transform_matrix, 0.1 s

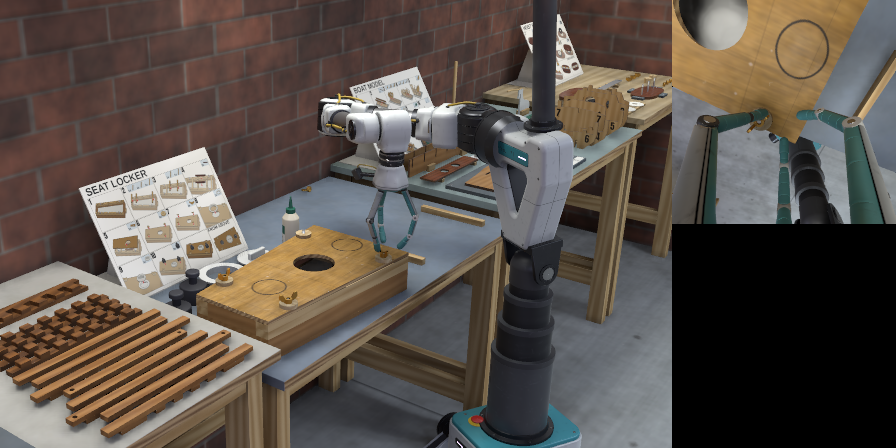R 337 -136 127, 1 0 -100, -93 -37 -1, 49, tips 0 -34 200, 25 14 199, -25 15 199. Base. Camera 1268 1604 971, -38 -84 -37, -91 41 1
matrix: 0.375 -0.927 0.014 0.337 -0.927 -0.375 0.000 -0.136 0.005 -0.013 -1.000 0.127; gripper: 0.049; thumb: 0.000 -0.034 0.200; index: 0.025 0.014 0.199; middle: -0.025 0.015 0.199
base: 0.000 0.000 0.000

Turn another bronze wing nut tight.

matrix: 0.383 -0.924 -0.005 0.338 -0.924 -0.383 0.000 -0.133 -0.002 0.005 -1.000 0.130; gripper: 0.032; thumb: 0.000 -0.010 0.195
